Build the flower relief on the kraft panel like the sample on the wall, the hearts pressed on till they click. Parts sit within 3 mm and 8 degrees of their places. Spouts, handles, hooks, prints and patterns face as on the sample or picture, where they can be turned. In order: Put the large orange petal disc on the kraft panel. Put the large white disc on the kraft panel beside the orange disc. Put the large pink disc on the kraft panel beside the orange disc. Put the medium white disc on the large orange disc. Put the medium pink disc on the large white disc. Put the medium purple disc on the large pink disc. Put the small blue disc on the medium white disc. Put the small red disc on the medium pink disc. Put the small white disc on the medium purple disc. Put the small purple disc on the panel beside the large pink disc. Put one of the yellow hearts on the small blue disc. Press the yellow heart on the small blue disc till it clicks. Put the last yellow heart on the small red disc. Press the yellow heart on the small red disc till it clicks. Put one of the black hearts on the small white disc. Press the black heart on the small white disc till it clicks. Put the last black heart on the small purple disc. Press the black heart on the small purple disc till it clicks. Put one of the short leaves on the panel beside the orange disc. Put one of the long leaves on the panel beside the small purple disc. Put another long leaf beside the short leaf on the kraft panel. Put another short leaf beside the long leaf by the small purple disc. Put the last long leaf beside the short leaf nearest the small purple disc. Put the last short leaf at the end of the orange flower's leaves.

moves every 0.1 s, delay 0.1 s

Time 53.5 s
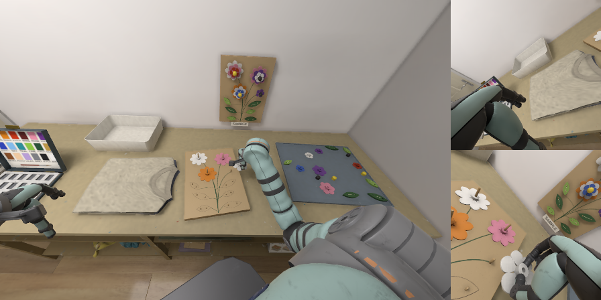C545 R522627356500600500491500600007t515523591i515549593m506537554e562623282 L409587285500600500549500413081t513510603i518411604m503410605e382587218 E470540

R450499496500493501500
R450499500500492501500e478494516
R451499502500493501500e482491521
R460503503500494501500e486492517
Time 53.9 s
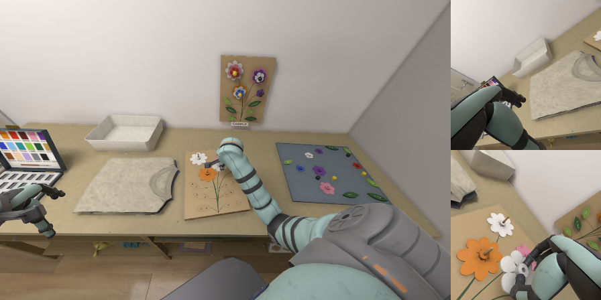C545 R499627355500600500480500598007t515523591i515549593m506537554e551622287 L409587285500600500549500413081t513510603i518411604m503410605e382587218 E470540

R470508502500495501500e491494511
R484513501
R496514500
R501509499
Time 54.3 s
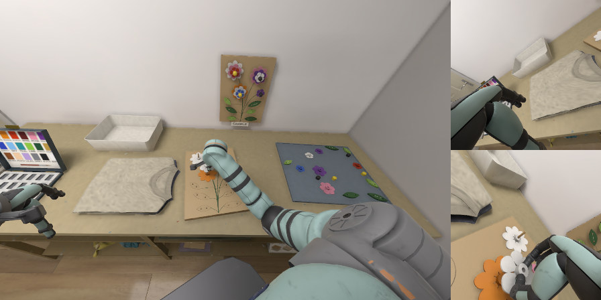C545 R487632356500600500475500597007t515523591i515549593m506537554e546619292 L409587285500600500549500413081t513510603i518411604m503410605e382587218 E470540

hold
hold
hold
R501500500501499500500
R501500500502499500500
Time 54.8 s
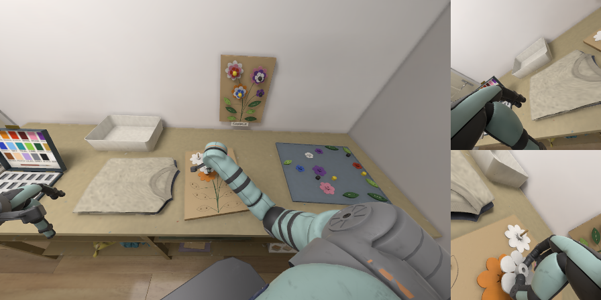C545 R487634356500600500474500597007t515523591i515549593m506537554e547620292 L409587285500600500549500413081t513510603i518411604m503410605e382587218 E470540

R502501500502499500500
R502502500502499500500
R501503500
R500503500t499501499i501494496
